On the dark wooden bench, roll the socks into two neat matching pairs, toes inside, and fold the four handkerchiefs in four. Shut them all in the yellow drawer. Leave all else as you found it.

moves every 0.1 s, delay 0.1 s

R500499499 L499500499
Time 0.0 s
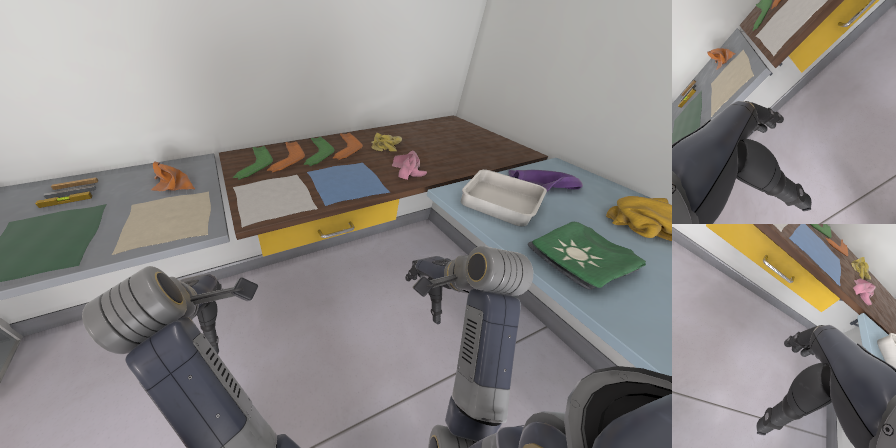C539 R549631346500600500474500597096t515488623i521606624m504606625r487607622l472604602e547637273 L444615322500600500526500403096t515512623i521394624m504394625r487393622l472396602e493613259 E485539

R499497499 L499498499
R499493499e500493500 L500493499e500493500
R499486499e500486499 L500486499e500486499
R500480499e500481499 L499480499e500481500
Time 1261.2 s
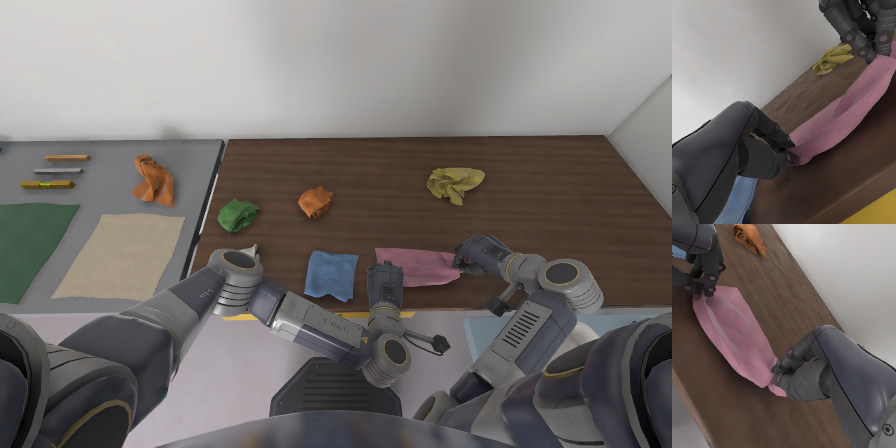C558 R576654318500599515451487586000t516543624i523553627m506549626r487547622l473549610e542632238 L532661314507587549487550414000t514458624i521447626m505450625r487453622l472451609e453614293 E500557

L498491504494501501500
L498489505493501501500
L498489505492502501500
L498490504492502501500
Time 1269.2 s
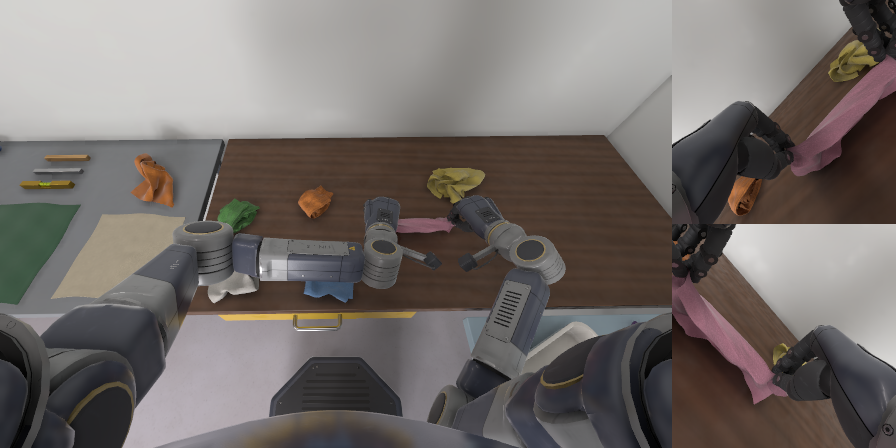C558 R576647345500591542470460586000t517543624i522553627m506549626r487547622l473549610e548633239 L530647344500591541476540412000t514458623i521447626m506450625r487453622l472451609e445606302 E500557

R499502491 L499502492
R500502492 L499502492
R500501492501500500500 L500502492
R499501493 L500502492501500500500
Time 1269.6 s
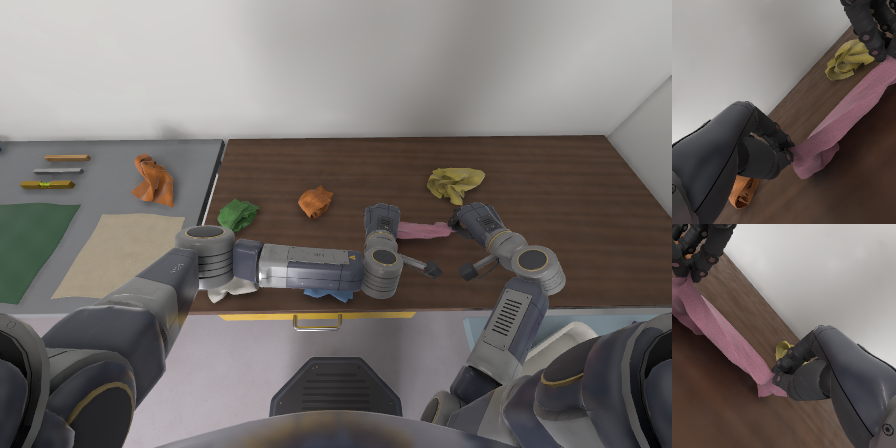C558 R576648342500590543470459586000t517543624i522553627m506549626r487547622l473549610e545632237 L530648341500591542476541412000t514458623i521447626m506450625r487453622l472451609e445607301 E500557

R499501494 L499501493
R500500495 L499500496
hold
hold
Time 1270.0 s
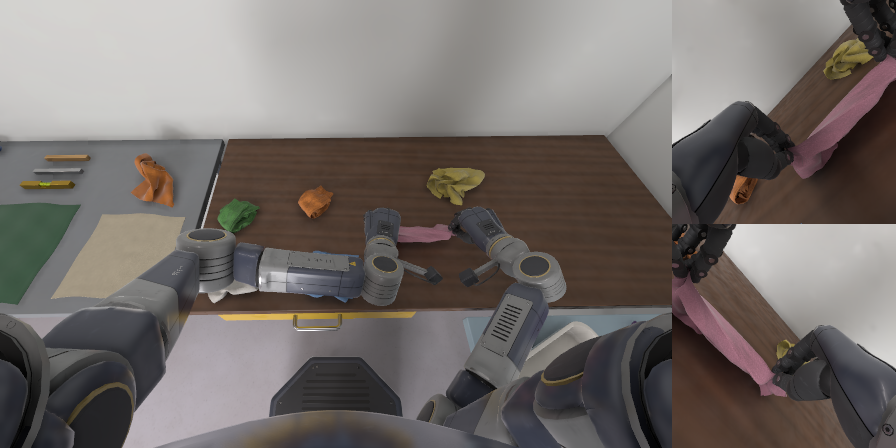C558 R576649340500590543470459586000t517543624i522553627m506549626r487547622l473549610e543632237 L530649340500590543476542412000t514458623i521447626m506450625r487453622l472451609e445608300 E500557

R499500500
hold
hold
hold
R500496497499500500500 L499496498499500500500
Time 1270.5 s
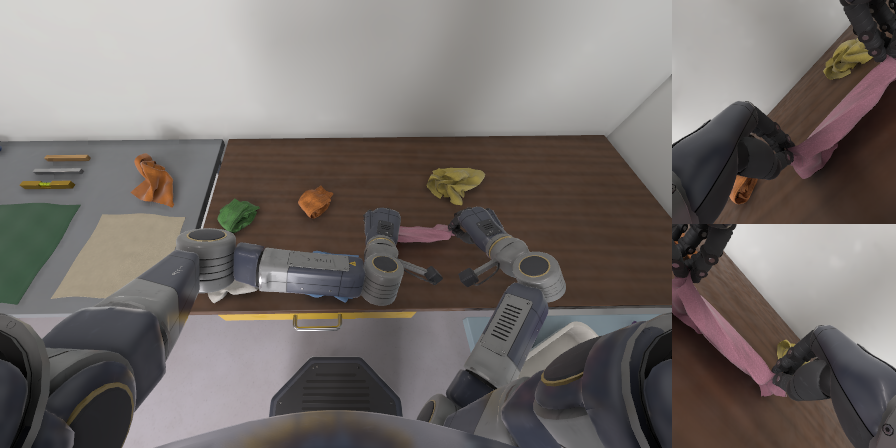C558 R576649340500590543470459586000t517543624i522553627m506549626r487547622l473549610e543632237 L530649340500590543476541412000t514458623i521447626m506450625r487453622l472451609e445608300 E500557

R500493496498500500500 L500493496498500500500
R499492495497500500500 L500492495497500500500
R499491495496500500500 L499492494496500500500
R499490494496499500500 L499491493496500500500e500495504
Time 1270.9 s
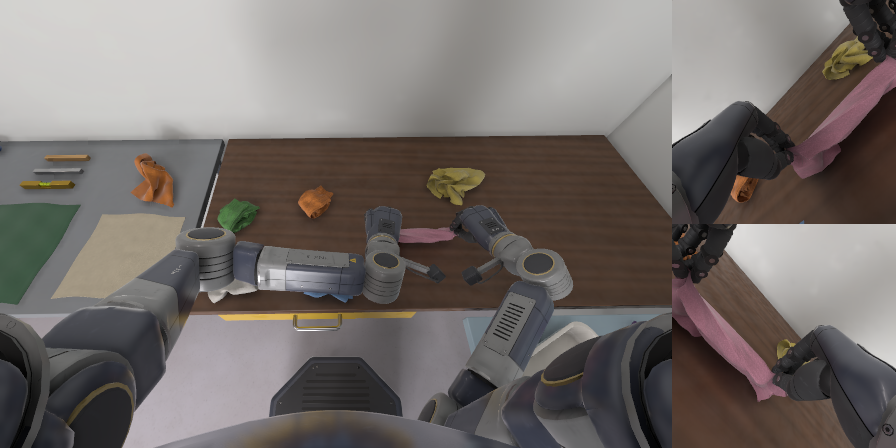C558 R576646338500592539470463588000t517544624i522553627m506549626r487547622l473549610e544632237 L530646338500592538476537410000t514458623i521447626m506450625r487453622l472451609e445607301 E500557

R499490492495499500500 L500489492496500500500
R500490490494500500500 L500489490494500500500
R500490489494500500500 L499490489493500500500
R500490487493500500500 L499491487493500500500
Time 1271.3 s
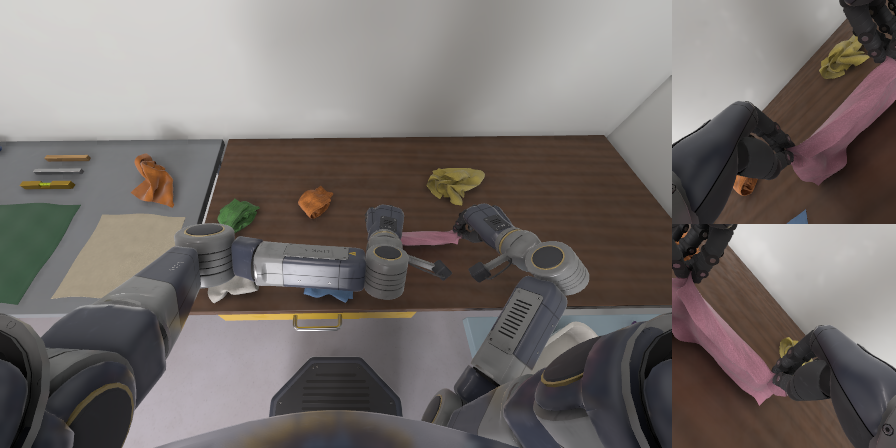C558 R576642334499595531469470590000t517544624i522553627m506549626r487547622l473549610e547632239 L530642334500595531476530407000t514458623i521447626m506449625r487453622l472451609e445606302 E500557

R500491485493500500500 L500491485493500500500
R499491483493500499500 L500491483493500500500
R500492482493500499500 L500492481493500500500
R500493481493500500500 L499494481493500500500
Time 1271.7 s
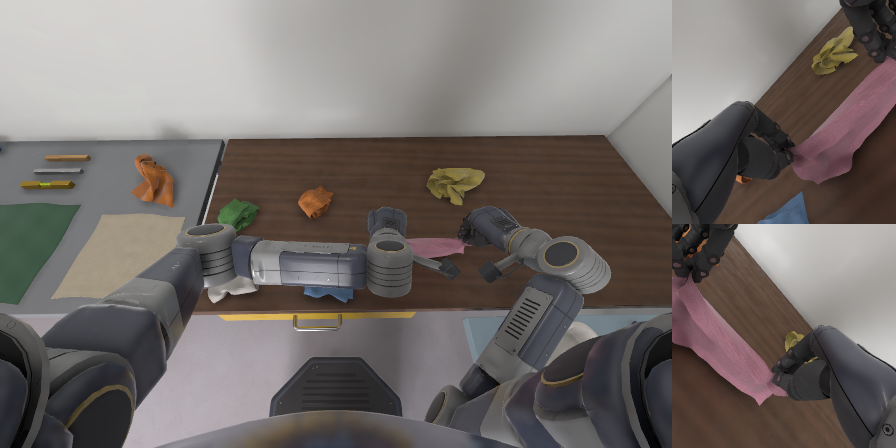C558 R576638327500598521469480593000t517544624i522554627m506549626r487547622l473549610e549633240 L530638326500598520476519405000t514458623i521447626m506449625r487453622l472451609e447607301 E500557

R500494481493500500500 L499495482494500500500e503500501
R499496483493500500500 L500496483494500500500e504499501
R499498484494500500500 L500498484494500500500e503501499
R499500486494499500500 L500500486494500500500e502502498
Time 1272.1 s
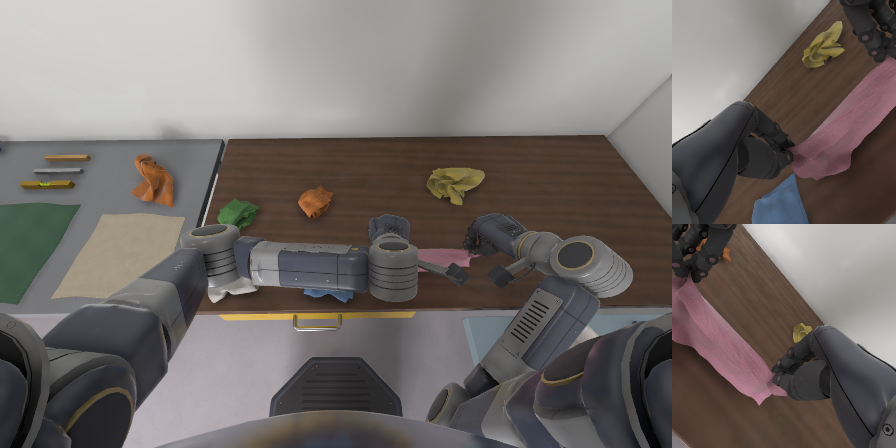C558 R576637319500599511470490595000t517544624i523554627m506549626r487547622l473549610e549633241 L530637319500599511476510403000t514458623i521447626m506449625r487453622l472451609e449607301 E500557

R499501488494499500500 L499501488494500500500t507463479
R500502490495500500500 L499502490495500500500
R500503491496500500500 L499503491496500500500
R499503492496500500500t504537478 L499503492496500500500m499512494
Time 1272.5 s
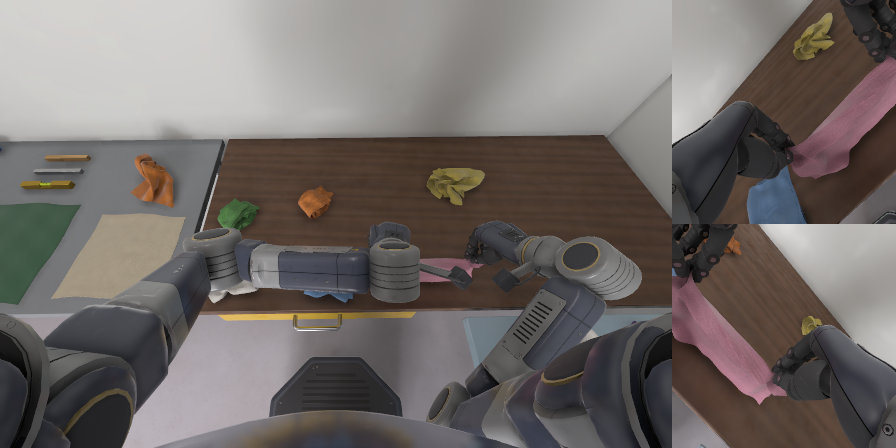C558 R576638315500600503469497595000t517544624i523554627m506549626r487547622l473549610e550633241 L530638314500600503476503403000t514457623i521446627m506449625r487453622l472451609e449608300 E500557

R499502493497500500500 L500503493497500500500
R499501496
L499500498t508465479i497527487
Lt508466480
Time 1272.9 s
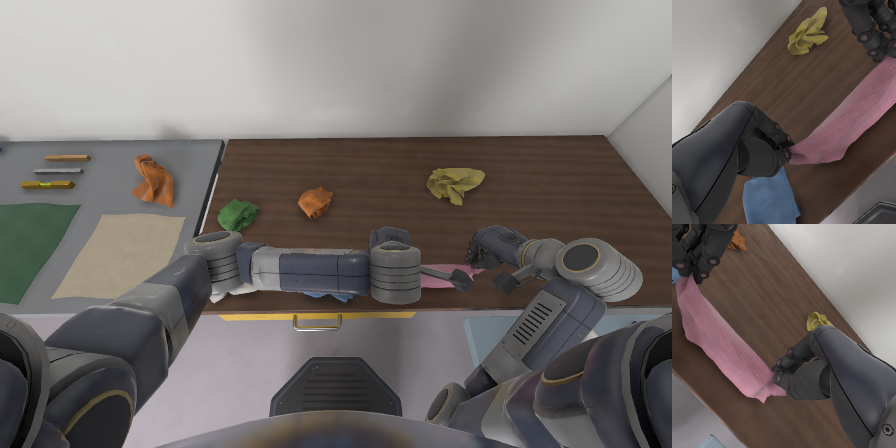C558 R576639313500600501469499595000t517544624i523554627m506550626r487547622l473549610e549633241 L530639312500600500476500403000t513453622i522445627m502452624r487454622l472451609e449609299 E500557

hold
Lm503510495
hold
Lt507467480
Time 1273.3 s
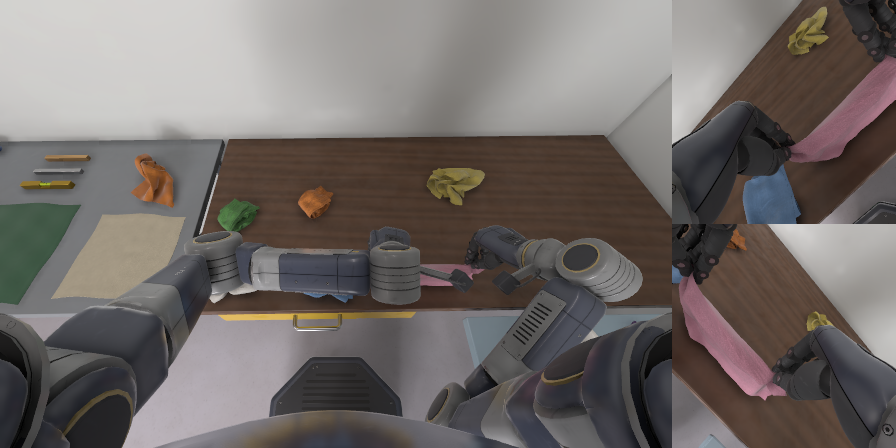C558 R576639313500600501469499595000t517544624i523554627m506550626r487547622l473549610e549633241 L530639312500600500476500403000t513452622i523445627m502452625r487454622l472451609e449609299 E500557

hold
Li496529486
R499502500499500500500 L499502500499500499500
R499504501498500500500 L499504502498500499500m503510494
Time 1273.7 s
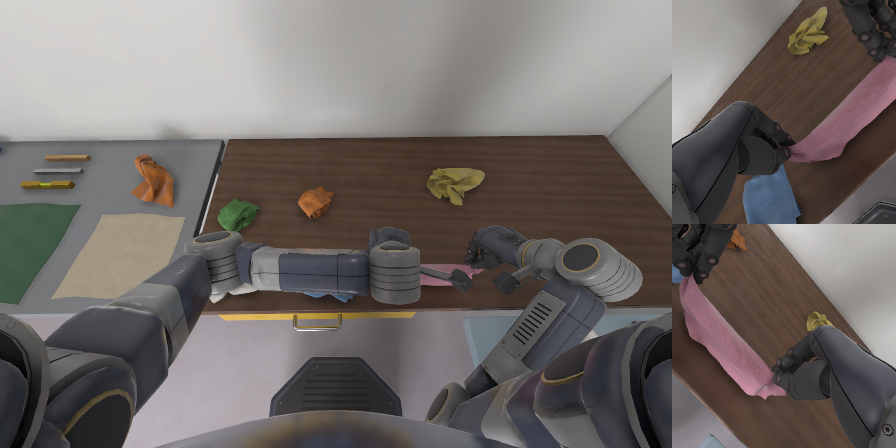C558 R576639313500600500469500595000t517544624i523554627m506550626r487547622l473549610e550633241 L530639313500600500476500403000t513452622i522445627m502452625r487454622l472451609e449609299 E500557

R499504503497500500500 L499504503498500500500
R499504503497500500500 L500504503497500500500
R500505503497500500500 L500505503497500500500
R500505503497500500500 L499506503497500500500
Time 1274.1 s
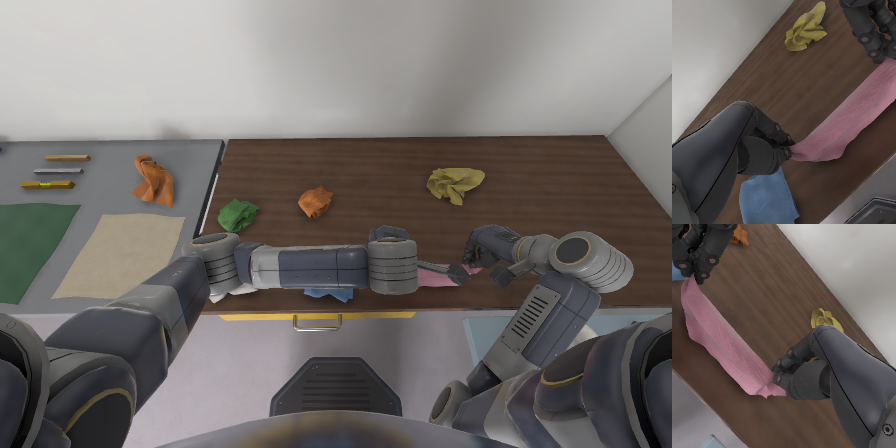C558 R576642315500600495469505595000t517544624i523554627m506550626r487547622l473549610e552633242 L530642314500600495476496403000t513452622i522445627m503451625r487454622l472451609e448609299 E500557

R499506504497500499500 L499506504497500499500
R499506505497500499500 L499506505497500499500
R499506506497500500500 L499507506496500500500
R499507507497500500500 L499507507496500500500
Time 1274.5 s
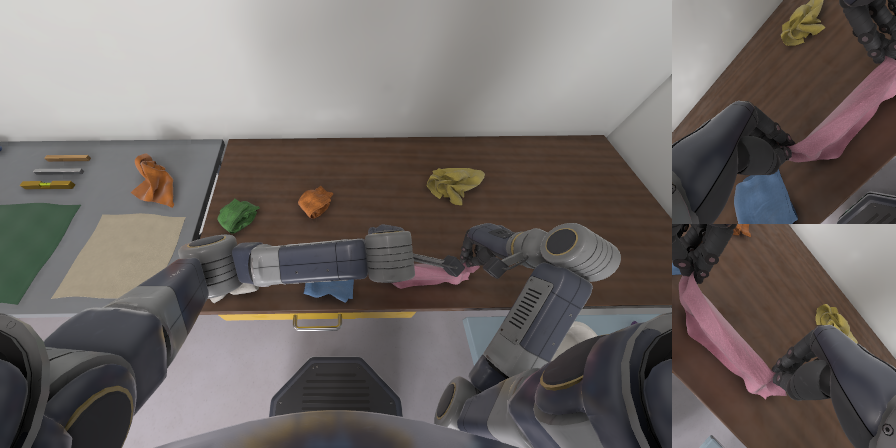C558 R576645317500600490469510595000t517545624i523554627m506550626r487547622l473549610e554633243 L530645316500599490476490403000t513452622i522445627m503451625r487454622l472451609e447610298 E500557

R499507509497500500500 L499507509497500500500
R499507510497500500500 L499507510498500500500
R499507510497500500500 L499507511497499500500e498497503
R499507511497500500500 L499507511497500499500e498497504
